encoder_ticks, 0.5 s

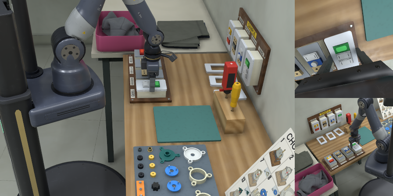R joints 10 37 115 1 29 13, 380 -53 62, -1 1 -100, -40 -91 0, 75. Torso joints 533. Base. Camera -271 -1237 943, 38 72 -58, 89 -46 2
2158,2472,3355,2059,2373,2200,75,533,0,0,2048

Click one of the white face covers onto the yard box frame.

2155,2470,3357,2049,2369,2212,90,532,0,0,2048
